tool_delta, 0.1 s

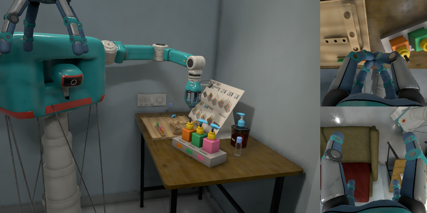R -193 6 410, 0 100 0, 54 0 84, 126, tips 0 -73 123, 72 0 123, 0 72 123, -72 0 123. L 170 282 1109, -2 100 4, 82 4 -56, 4, tips 0 8 122, 8 0 121, 0 -9 121, -8 0 121. Base. Camera 1222, 1 26 97, 100 -3 0

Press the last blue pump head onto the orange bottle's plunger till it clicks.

R500500500500500500500 L537464509503500518504t500502502i503500502m500497502r497500502 B500500500
